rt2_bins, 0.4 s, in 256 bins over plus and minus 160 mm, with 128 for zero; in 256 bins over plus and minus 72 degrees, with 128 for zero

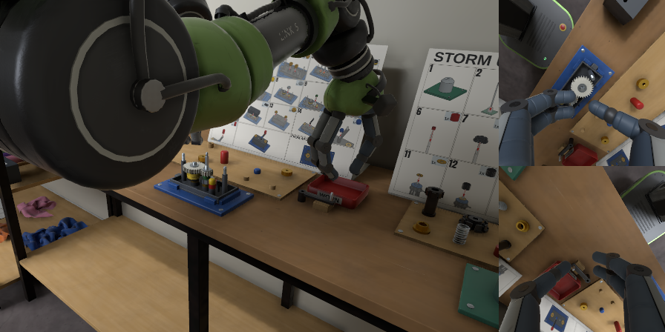R 451 -254 109, 0 0 -100, -82 58 0, 31, tips 0 -25 145, 12 23 146, -12 23 146. L 405 19 102, 0 0 -100, 85 52 0, 17, tips 0 17 129, 12 -16 131, -12 -16 131. Base. Camera -50 -405 302, 78 51 -37, 56 -83 5

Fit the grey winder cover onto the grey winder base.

0 128 128 128 128 128 128 192 128 128 128 128 128 128 128 128 128 128 127 127 128 128 128 221 128 128 128 128 128 128 128 128 128 128 128 128
